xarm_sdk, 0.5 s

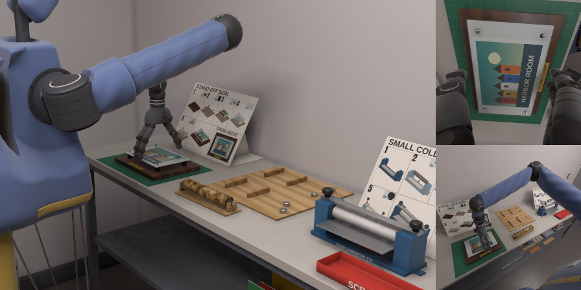R 657 174 76, 2 1 -100, -100 6 -2, 152, tips 0 -96 175, 15 94 177, -15 94 176. Camera -678 -1639 766, 64 71 -29, 74 -67 1
arm.set_servo_cartesian([656.6, 173.7, 75.8, -178.7, 0.7, -93.6])
arm.set_gripper_position(850)
arm.move_thumb(0.0, -95.9, 174.9)
arm.move_index(15.2, 93.6, 176.5)
arm.move_middle(-15.2, 93.7, 176.1)

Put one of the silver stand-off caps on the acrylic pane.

arm.set_servo_cartesian([656.8, 173.3, 105.8, -178.7, 0.5, -93.6])
arm.move_thumb(0.0, -95.7, 174.3)
arm.move_index(15.2, 93.8, 176.7)
arm.move_middle(-15.2, 93.8, 176.4)
